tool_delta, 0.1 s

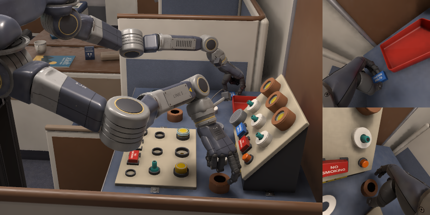R 165 641 874, 0 100 0, 59 0 -81, 72, tips 15 3 124, 24 90 125, 6 90 125, -10 40 66, -21 39 59. L 294 678 1457, -1 100 1, -100 -1 -2, 23, tips 15 -27 124, 24 -65 125, 6 -66 125, -10 -40 63, -21 -39 57. Base. Camera 699, 0 46 89, 100 0 0

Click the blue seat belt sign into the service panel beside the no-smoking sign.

R500500500500500500499t500500500i500500500r500501500l500500500 L500500497500500500485t502482495i499510497m500509496r500500498l501500497 B500500500
